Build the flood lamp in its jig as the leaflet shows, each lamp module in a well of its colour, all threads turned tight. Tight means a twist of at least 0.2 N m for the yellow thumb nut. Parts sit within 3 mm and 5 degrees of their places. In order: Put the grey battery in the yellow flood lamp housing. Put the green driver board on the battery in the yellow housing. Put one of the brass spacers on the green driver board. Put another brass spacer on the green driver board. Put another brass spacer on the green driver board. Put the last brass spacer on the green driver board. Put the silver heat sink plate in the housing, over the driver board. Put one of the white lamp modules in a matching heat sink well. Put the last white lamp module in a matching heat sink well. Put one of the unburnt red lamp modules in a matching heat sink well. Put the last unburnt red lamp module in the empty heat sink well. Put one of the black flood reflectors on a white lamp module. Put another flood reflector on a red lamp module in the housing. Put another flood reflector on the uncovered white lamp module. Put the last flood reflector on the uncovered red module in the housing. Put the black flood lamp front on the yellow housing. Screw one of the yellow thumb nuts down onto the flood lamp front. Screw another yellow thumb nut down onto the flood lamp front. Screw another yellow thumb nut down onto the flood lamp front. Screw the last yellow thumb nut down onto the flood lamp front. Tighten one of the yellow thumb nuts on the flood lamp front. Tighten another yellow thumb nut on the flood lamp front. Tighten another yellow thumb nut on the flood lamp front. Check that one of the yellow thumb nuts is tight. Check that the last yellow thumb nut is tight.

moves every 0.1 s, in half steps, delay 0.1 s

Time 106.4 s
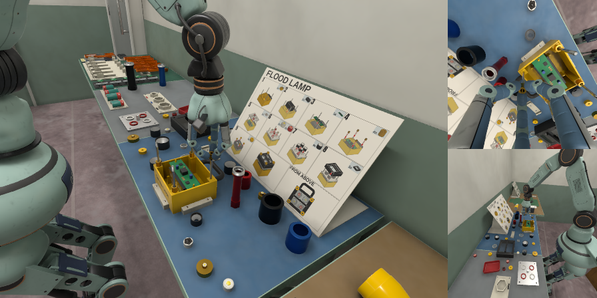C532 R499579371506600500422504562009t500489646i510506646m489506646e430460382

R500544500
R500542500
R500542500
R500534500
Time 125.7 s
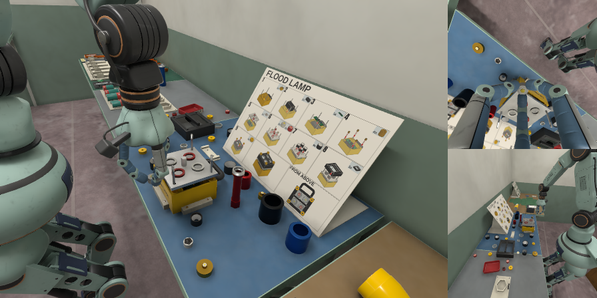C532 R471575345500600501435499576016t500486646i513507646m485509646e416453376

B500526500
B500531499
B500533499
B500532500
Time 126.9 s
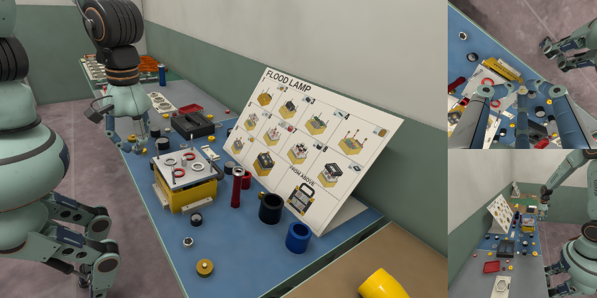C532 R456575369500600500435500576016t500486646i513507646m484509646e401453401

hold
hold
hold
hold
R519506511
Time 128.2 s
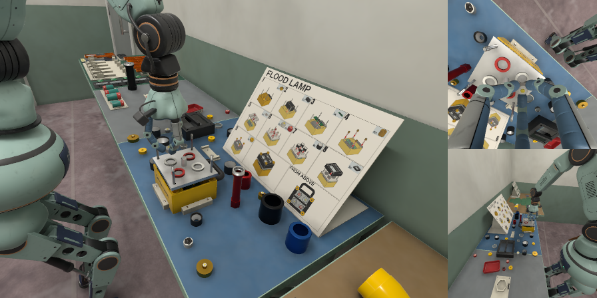C532 R473580379500600500435499576015t500486646i513507646m484509646e412459401

R500498500
hold
hold
hold
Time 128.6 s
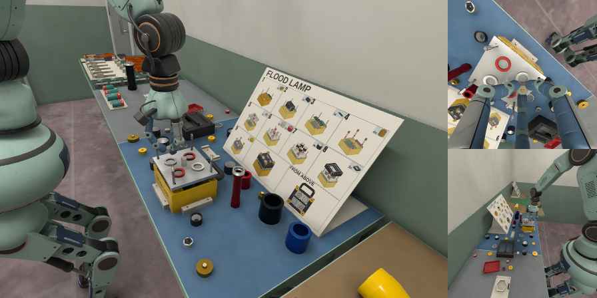C532 R473580379500600500435500576016t500486646i513508646m484509646e412459401

R498514498500500498500
R498528498
R498528498500500498500
R500524500
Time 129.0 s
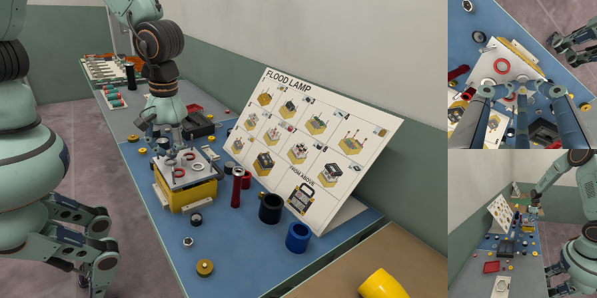C532 R473584379501600500435500576016t500486646i513508646m484509646e414460401

R500518500
R500514500
hold
hold
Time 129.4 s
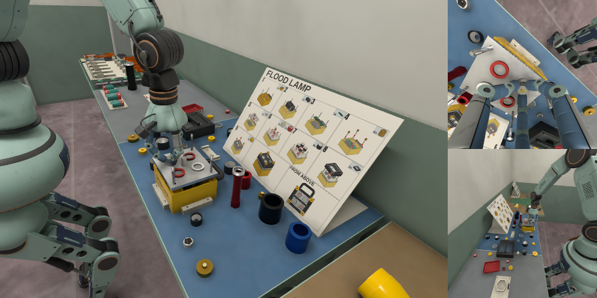C532 R473588379501600500435501576016t500486646i513508646m484509646e416462400

hold
Rt500504498i494497497m506497497
Rt500502499i498499499m502499499
Rt500499500i501501500m499501500
Rt500497500i503502500m497502500
Rt500495500i504502500m496502500
hold
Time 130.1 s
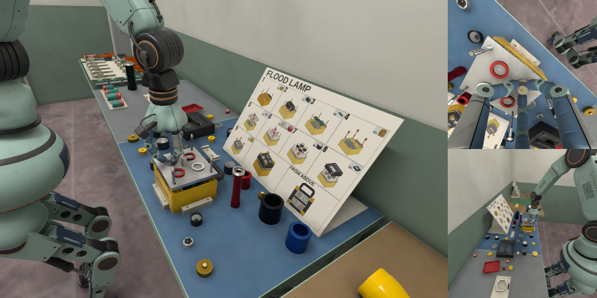C532 R473587379502600500435501576020t500484646i515509646m482510646e416462400

Rt500496500i503502500m499500500
Rt500497500m501500500
Ri502501500
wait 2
R500484500
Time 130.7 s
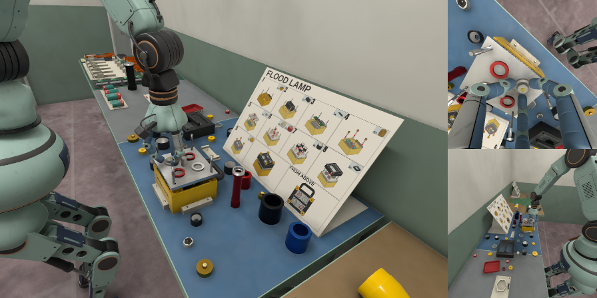C532 R473587379502600500435501576028t500479646i519511646m481511646e416462400

R500466500
R500448500
R500442500
R500448500
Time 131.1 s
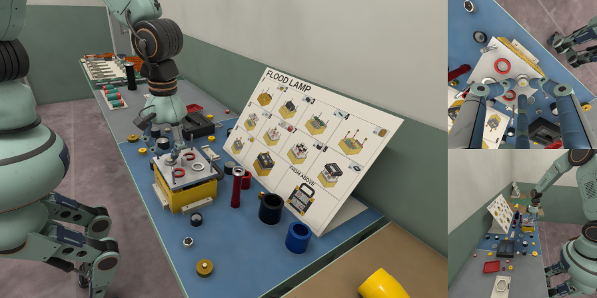C532 R473581379502600500435501576028t500478646i519511646m481511646e412459401

R500462500
R500480500
hold
hold
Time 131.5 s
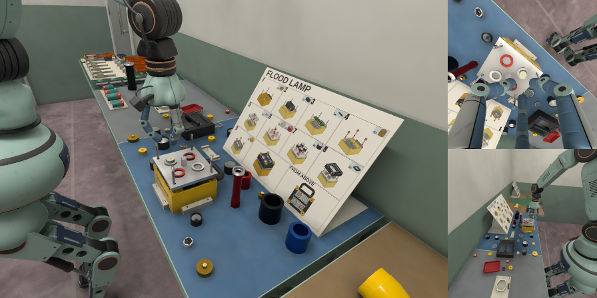C532 R473572379502600500435501576028t500478646i519511646m481511646e407456403

hold
R494500525500496502500t500487500i511506500m489506500
R484500553502492504500t500475500i521512500m479512500
R474498584502492504500t500465500i530517500m470517500
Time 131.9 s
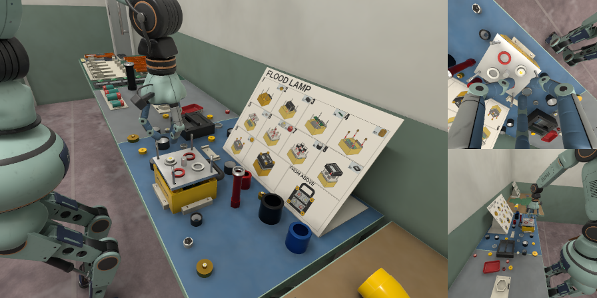C532 R472572382501600501433500574038t500473647i523513646m477513646e407456403

R466500605502492504500t500472500i525515500m474515500
R463500619504490506500
R461500623504488506500
R459500627504488506500
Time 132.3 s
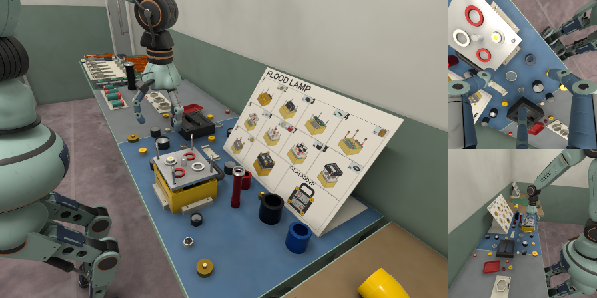C532 R465572406497600502428497569101t500441647i550529647m449529647e401453410

R457502629504490506500
R459516627506490506500i501500500
R463536619506490506500
R464560613506490506500
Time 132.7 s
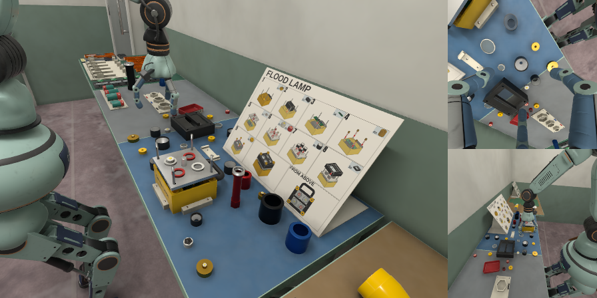C532 R456575434494600504423493563104t500440647i551530647m448530647e397452417

R468576605506490506500
R471582594506490506500
R476580580504492504500
R482572557504494502500
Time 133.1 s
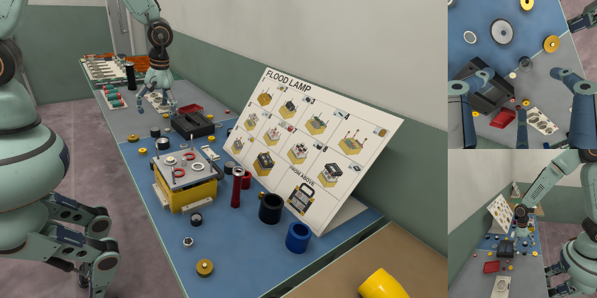C532 R449591456489599506418488556104t500440647i552530647m448530647e406459427

R490554533
R497530512
R498510502
hold
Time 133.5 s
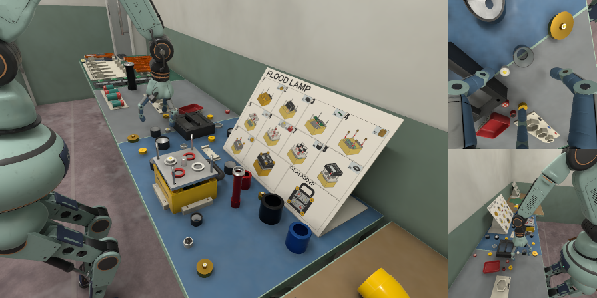C532 R447600462489599507417487555104t500440647i552530647m448530647e413465434

R500500500
hold
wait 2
R500512502
R500526504
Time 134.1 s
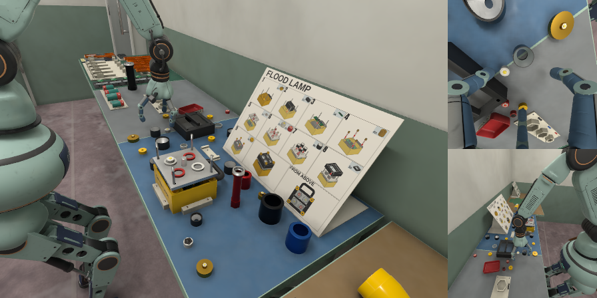C532 R447600462489599508417487555104t500440647i552530647m448530647e413465434

R500530504
R500526502
R496518500
R494508502
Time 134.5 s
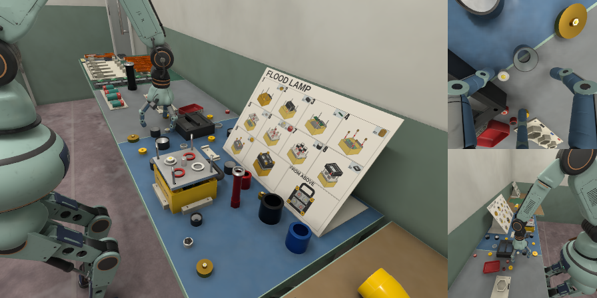C532 R447607463489599508417486555104t500440647i552530647m448530647e416469437

R492502507
R490502507
R490500505
R490500507
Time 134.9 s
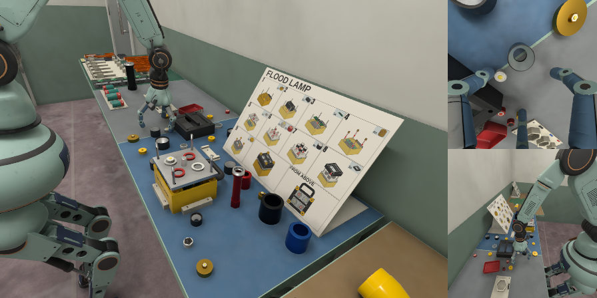C532 R445607464489599508417486555104t500440647i552530647m448530647e416469437

R490500507
R490500507
R490500507
R490500507
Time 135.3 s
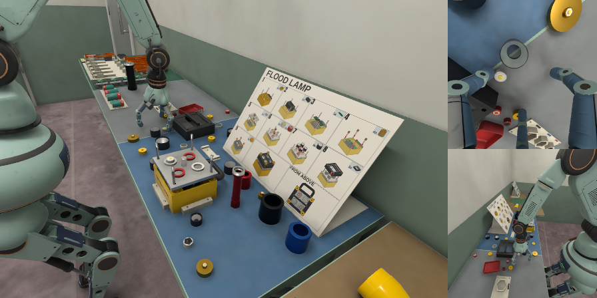C532 R443607465489599508417486555104t500440647i552530647m448530647e415469438

R490500505
R490500505
R490500507
R490500507
